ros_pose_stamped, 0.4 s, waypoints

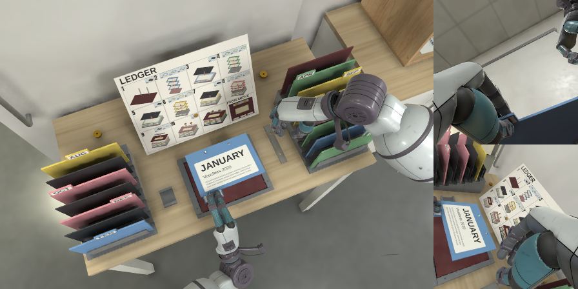R 834 -194 250, -1 -1 -100, 73 69 -2, 13, tips 21 41 153, 34 75 155, 9 75 154. L 767 44 106, 100 -5 8, 8 -14 -99, 0, tips 20 -46 152, 27 -65 152, 6 -67 154. Base. Camera 539 124 1114, 35 -13 -93, -36 -93 -1
right_pose: {position: {x: 0.8344, y: -0.1939, z: 0.2497}, orientation: {x: -0.396, y: -0.918, z: 0.008, w: 0.002}}
right_gripper: {position: 0.0129}
right_thumb: {thumb_x: 0.0211, thumb_y: 0.0414, thumb_z: 0.1532}
right_index: {index_x: 0.0338, index_y: 0.0747, index_z: 0.1545}
right_middle: {middle_x: 0.0089, middle_y: 0.0748, middle_z: 0.1543}
left_pose: {position: {x: 0.7671, y: 0.0441, z: 0.1065}, orientation: {x: -0.498, y: 0.458, z: -0.565, w: 0.472}}
left_gripper: {position: 0.0000}
left_thumb: {thumb_x: 0.0197, thumb_y: -0.0459, thumb_z: 0.1521}
left_index: {index_x: 0.0272, index_y: -0.0647, index_z: 0.1520}
left_middle: {middle_x: 0.0060, middle_y: -0.0671, middle_z: 0.1540}
base: {forward: 0.0000, left: 0.0000, turn_left: 0.000}

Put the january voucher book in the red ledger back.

right_pose: {position: {x: 0.8339, y: -0.1937, z: 0.2498}, orientation: {x: -0.397, y: -0.918, z: 0.008, w: 0.002}}
right_gripper: {position: 0.0130}
right_thumb: {thumb_x: 0.0210, thumb_y: 0.0413, thumb_z: 0.1535}
right_index: {index_x: 0.0334, index_y: 0.0742, index_z: 0.1546}
right_middle: {middle_x: 0.0092, middle_y: 0.0744, middle_z: 0.1548}
left_pose: {position: {x: 0.7671, y: 0.0441, z: 0.1025}, orientation: {x: -0.498, y: 0.456, z: -0.566, w: 0.472}}
left_thumb: {thumb_x: 0.0245, thumb_y: -0.0720, thumb_z: 0.1420}
left_index: {index_x: 0.0294, index_y: -0.0491, index_z: 0.1441}
left_middle: {middle_x: 0.0065, middle_y: -0.0581, middle_z: 0.1496}
base: {forward: 0.0000, left: -0.0001, turn_left: 0.000}
